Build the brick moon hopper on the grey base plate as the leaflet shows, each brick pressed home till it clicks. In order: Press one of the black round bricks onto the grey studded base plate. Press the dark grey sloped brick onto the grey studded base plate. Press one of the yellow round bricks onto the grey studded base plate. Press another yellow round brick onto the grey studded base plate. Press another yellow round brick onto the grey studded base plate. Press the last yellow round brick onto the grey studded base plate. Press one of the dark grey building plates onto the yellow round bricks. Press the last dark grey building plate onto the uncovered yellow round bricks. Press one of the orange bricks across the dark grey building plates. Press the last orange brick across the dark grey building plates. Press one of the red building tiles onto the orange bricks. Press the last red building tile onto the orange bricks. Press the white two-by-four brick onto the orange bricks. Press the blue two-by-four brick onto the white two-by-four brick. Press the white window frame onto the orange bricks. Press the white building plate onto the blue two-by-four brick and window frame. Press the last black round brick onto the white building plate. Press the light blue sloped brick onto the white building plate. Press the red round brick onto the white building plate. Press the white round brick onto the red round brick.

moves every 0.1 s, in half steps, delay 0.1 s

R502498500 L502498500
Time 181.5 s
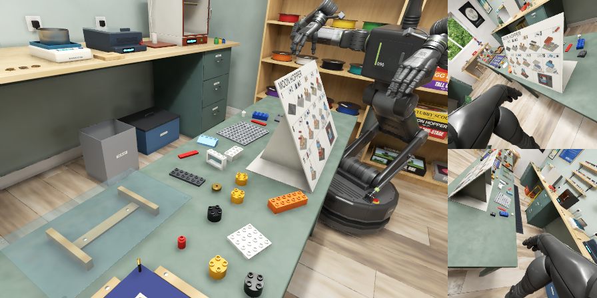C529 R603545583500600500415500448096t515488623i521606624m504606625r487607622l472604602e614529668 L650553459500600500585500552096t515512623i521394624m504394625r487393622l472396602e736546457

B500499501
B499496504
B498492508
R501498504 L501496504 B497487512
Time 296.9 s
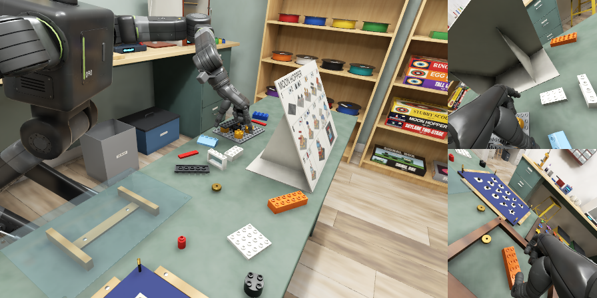C529 R397590258500600499593500463025t516519606i516575607m506543574r490540566l479539560e337551331 L515588443500600500403500525071t515512623i515395624m506456574r490460566l479461560e475523524

L488464487504508499500t500487501i500513501
L478450475511516496500i500510500
L464452456520530492500i500511500
L448466441527542489500t500497498i500510499e508458451
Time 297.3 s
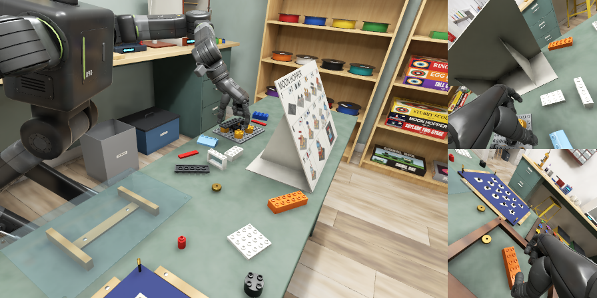C529 R397590258500600499593500463025t516519606i516575607m506543574r490540566l479539560e337551331 L514582441501600503405500530048t515497626i515411626m506456574r490460566l479461560e475519523

L438484431529550485500t500493499i500504499e508460438
L435494426531554480500t500490500i500504500e508470430
L433502428529554477500t499500500i500501500e506478430
L431504427527554475500t500497500i500507500m500500499r500500499l500500499
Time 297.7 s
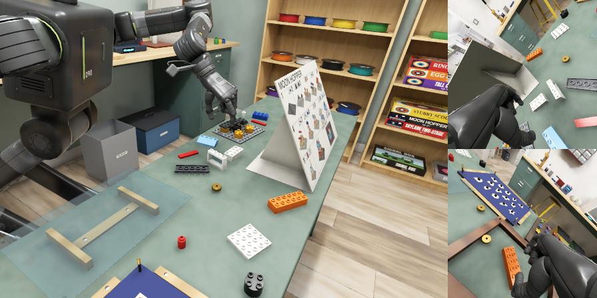C529 R397590258500600499593500463025t516519606i516575607m506543574r490540566l479539560e337551331 L503577429515597520419500559037t515490624i515420625m506456574r490460566l479461560e477511510

L430504429524556472500t500499500i500501500m500500501r501500500l500500499
L430504429522556470500t500496500r501500500l500501500
L430504431519556467500t500496500m500500501r500500501l500500501
L432510433515554466500t500499500i500501500e497504444
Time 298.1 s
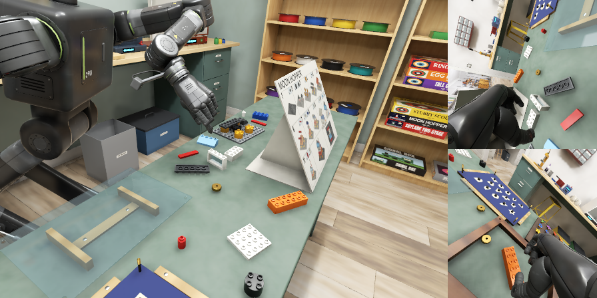C529 R397590258500600499593500463025t516519606i516575607m506543574r490540566l479539560e337551331 L491577415542587526448500585033t515488625i515423625m506456575r491460566l479461559e477507494

L435524438511552467500t500496500i500506500m500500498r499500499l500499499e505542456
L442542444508546469500t500498500i500499500m500500499r500500499l500500499e512576468
L455560459505536476500t500498500i500498500e514600482
L473566472501522484500m500500501r500500501e512604500
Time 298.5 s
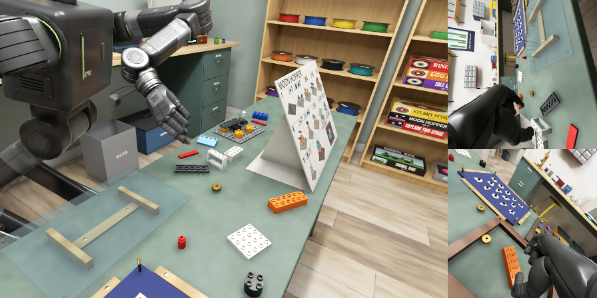C529 R397590258500600499593500463025t516519606i516575607m506543574r490540566l479539560e337551331 L479581402568572513482500598028t515484625i515426625m506456573r490460566l478461559e477514482

L486554487e508582512
L493534495500504498500l501500501e505552517
R496504497 L496516497
hold
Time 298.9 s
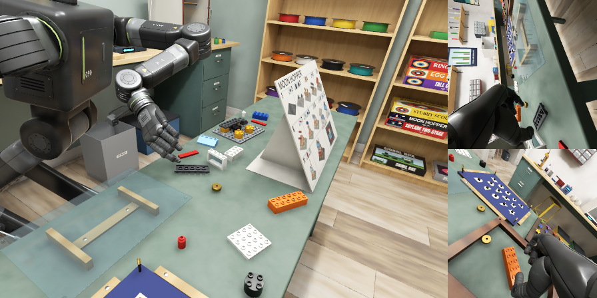C529 R397590258500600499593500463025t516519606i516575607m506543574r490540566l479539560e337551331 L476591399574567506492500600029t515484625i515423625m506456574r490460566l479461559e478531480

hold
hold
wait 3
L500518500e502526519
L502534500500502500500e501554527
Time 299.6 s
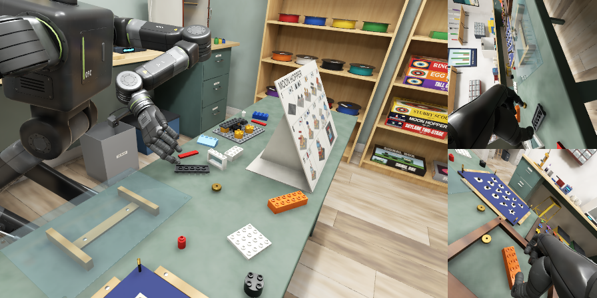C529 R397590258500600499593500463025t516519606i516575607m506543574r490540566l479539560e337551331 L476591399574567506492500600029t515484625i515423625m506456574r490460567l479461560e478532481

L500542500e498568530
L500536500e495562527
L498530500e494550521
L498524498t500497500i500502500e494540519
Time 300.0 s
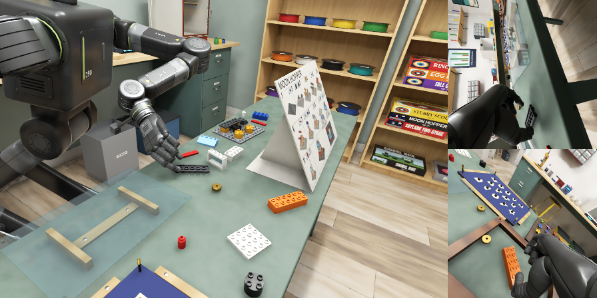C529 R397590258500600499593500463025t516519606i516575607m506543574r490540566l479539560e337551331 L476598399574567505493500600029t515484625i515423625m506456574r490460567l479461560e478543484

L498516498t500495500i500505500e497530518
L498510498t500495500e497524518
L498508500t500495500i500504500
Lt500495500i500504500
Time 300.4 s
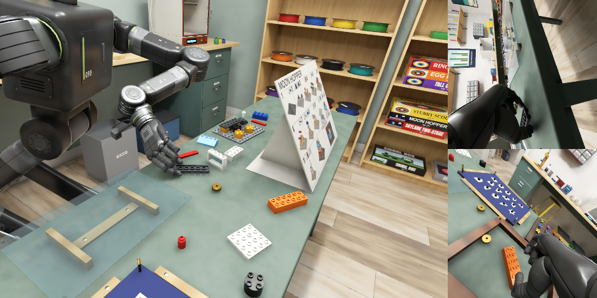C529 R397591258500600499593500463025t516519606i516575607m506543574r490540566l479539560e337551331 L476601399574567505493500600024t515480625i515427625m506456574r490460567l479461560e476550486

Lt501495500i500504500
Lt501495500i500505500
Lt501494500i500505500
Lt501494500i500505500
